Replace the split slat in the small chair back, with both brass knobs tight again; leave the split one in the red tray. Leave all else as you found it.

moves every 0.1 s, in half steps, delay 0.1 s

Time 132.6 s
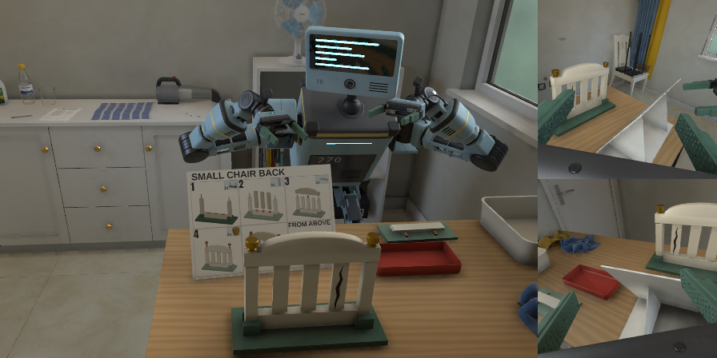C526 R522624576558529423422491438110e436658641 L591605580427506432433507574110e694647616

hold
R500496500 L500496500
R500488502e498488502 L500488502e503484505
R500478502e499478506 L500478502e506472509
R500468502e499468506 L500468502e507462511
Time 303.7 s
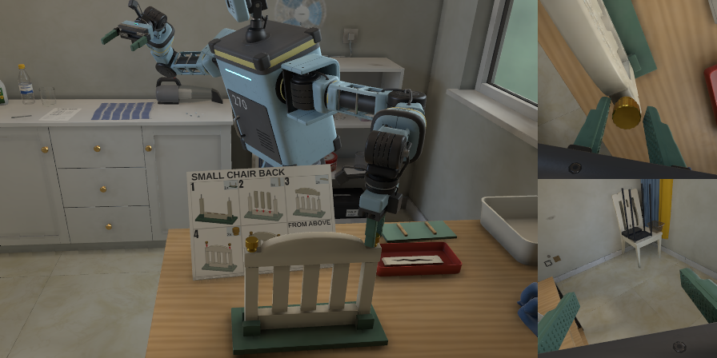C526 R376568642461528413408491538110e396605747 L563641464500600500542500591037e592587536

L501496504498384500500
L498500500498382500500
L500500498500392498500
L500500500500422498500
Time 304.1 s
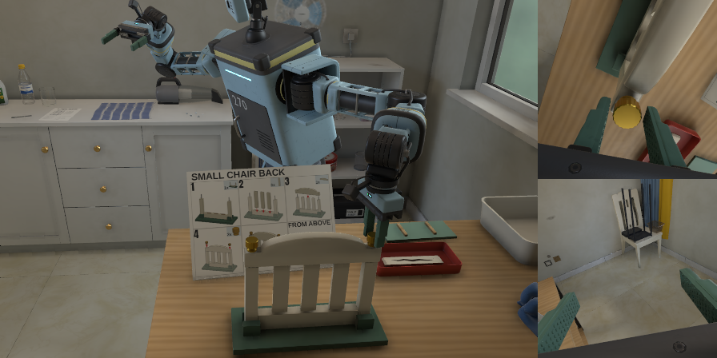C526 R376568642461528413408491538110e396605747 L563640464500600500457500590037e593587536

L500500500500454500479
L500500500500478500500
hold
hold
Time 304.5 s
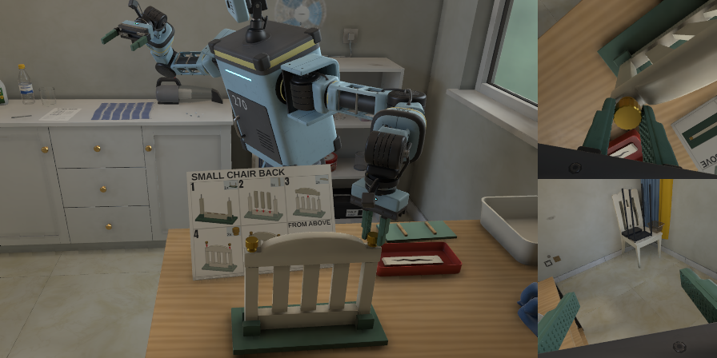C526 R376568642461528413408491538110e396605747 L563640464500600501425500566027e592587536

L502500500500512500500
L502502500500554500500
L502502500500596500500e503504503
L500502500500616502500
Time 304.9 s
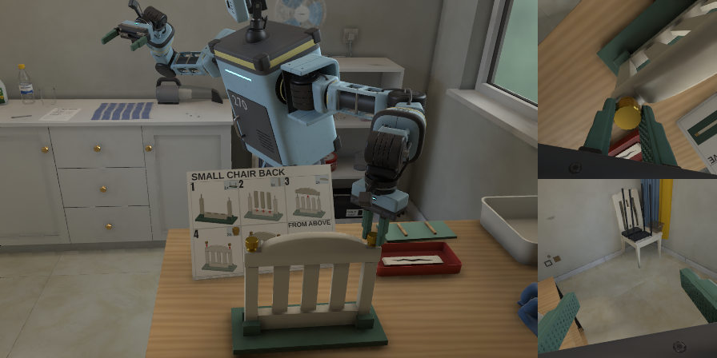C526 R376568642461528413408491538110e396605747 L563640464500600500437500577026e592586536

L500502500502620502500
L500502500502620502500
L500502500502618502500e500508498
L500502500504618501500
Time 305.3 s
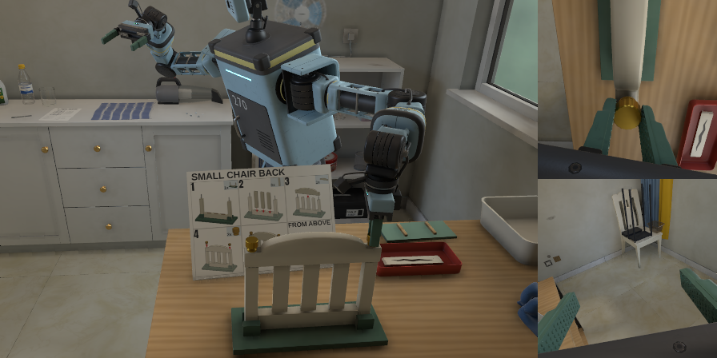C526 R376568642461528413408491538110e396605747 L563640464501600499520501598026e593586536

L500502500504618501500
L500502502504616499500
L500502502504614499500
L499502504504620499500
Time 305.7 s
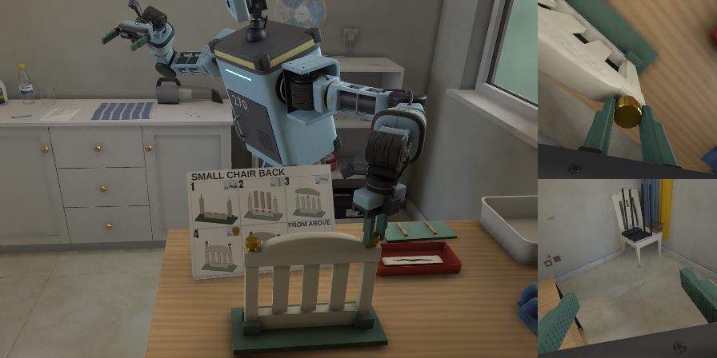C526 R376568642461528413408491538110e396605747 L563640464500600498587501549027e593587536

L501502504504616499500e497506497
L501502504504612499500
L501502506504620499500
L502504508507636496500
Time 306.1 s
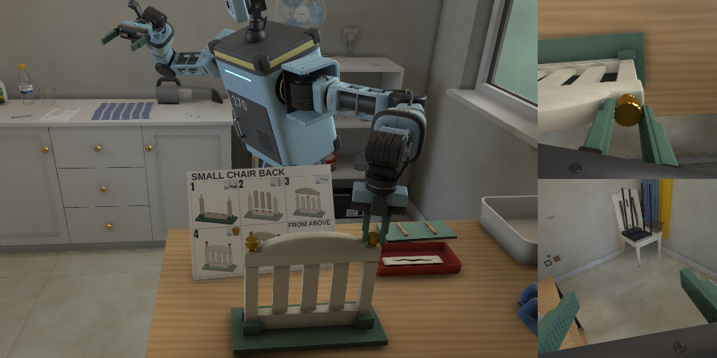C526 R375568642461528413408491538110e395606747 L563640463499600496597500474026e593587537

L505504513511644495500
L509504514511646493500e495508495
L510506516509652488500
L509508510507646484500
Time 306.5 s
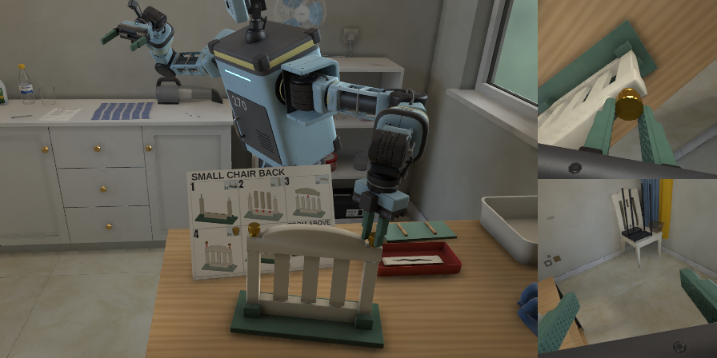C526 R376568642461528413408491538110e396605747 L562640463493600496548500412026e594588537

L509508502502626491500
L509508496502614498500
L508508492500612498500
L508508490500612500500e497506497
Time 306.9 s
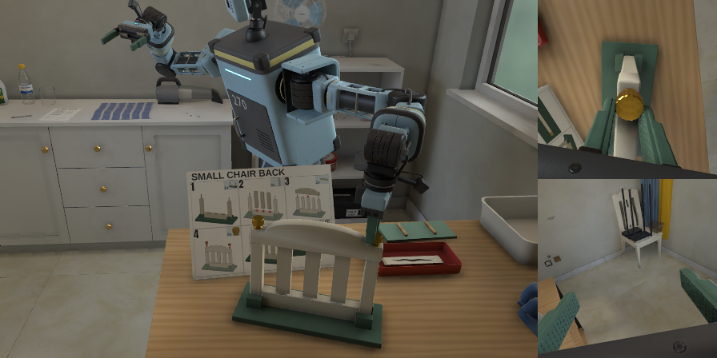C526 R375568643461528412408491538110e396605747 L562640465499600500452500412026e593587536

L506508488500616500500e498508498
L500510490500622500500e498506498
L498510490500624498500
L494510491500600500500
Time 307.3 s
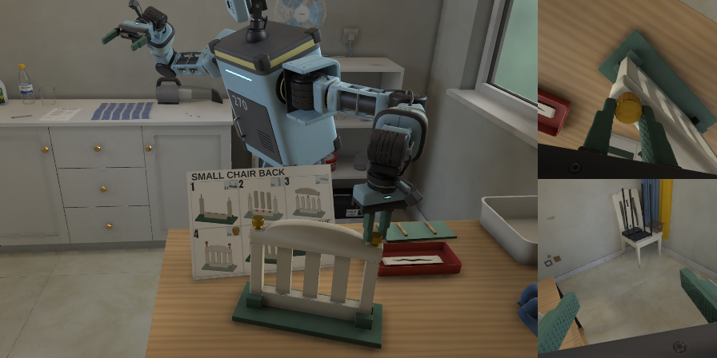C526 R376568643461528412408491538110e396605747 L564640465499600501403500478026e593588536

L492510492500552500500
hold
hold
L490510490498500500511
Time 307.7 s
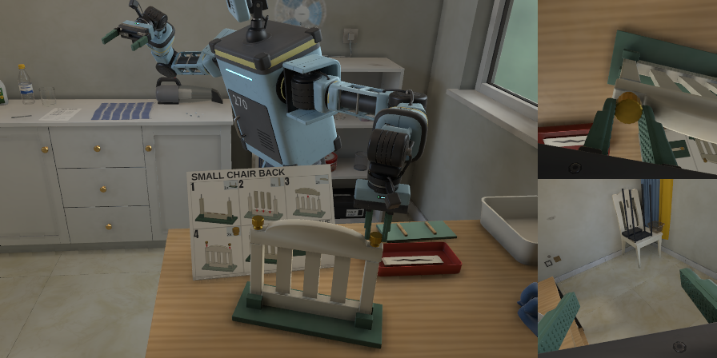C526 R376568643461528412408491538110e396605747 L565640465500600501403500523026e593588536

hold
hold
hold
L487508495500496500500
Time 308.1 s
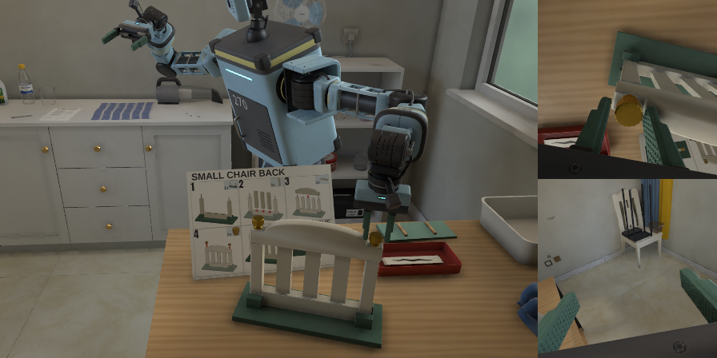C526 R376568642461528412408491538110e396605747 L565640465500600501403500523036e593588536

L487508495498456500500
L486510493498410500500
L488510491496386501500
L489514488498380498500e498508498
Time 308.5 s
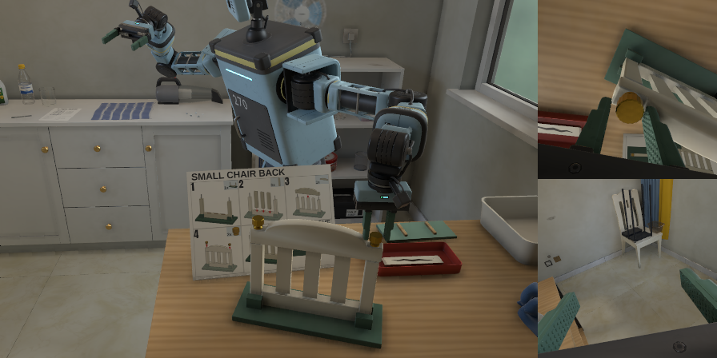C526 R376568643461528412408491538110e396605747 L565639466500600501400500491035e593587536

L491516488498378498500
L495516489498378498500
L501510494499378496500
L500498498498380498500
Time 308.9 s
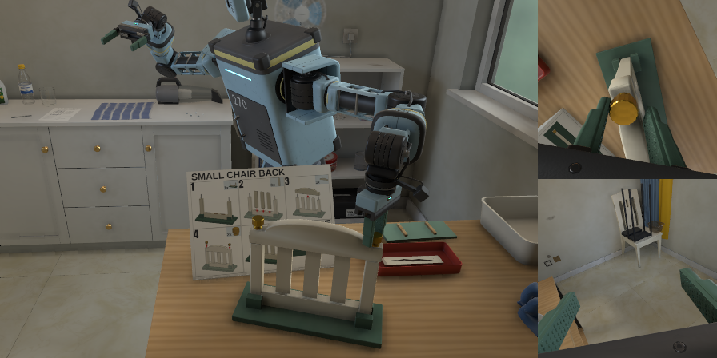C526 R376568642461528413408491538110e396605747 L563641464499600501444500417038e592588536

L498498500498382498500
L500500502498382498500e502504502
L500500500498382500500
L496502499498382500500
